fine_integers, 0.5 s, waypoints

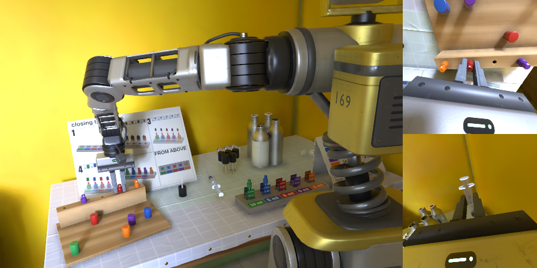R 539 -291 1045, 100 0 -2, 0 -100 0, 15. L 379 551 827, 0 0 -100, -15 99 0, 15. Base. Camera -532 367 1293, 94 -9 -31, -11 -99 -4
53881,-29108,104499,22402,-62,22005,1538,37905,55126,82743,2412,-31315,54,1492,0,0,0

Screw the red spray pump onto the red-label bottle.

53880,-29107,104502,22400,-62,22006,0,37899,55127,82746,2396,-31317,49,826,-17,1,4
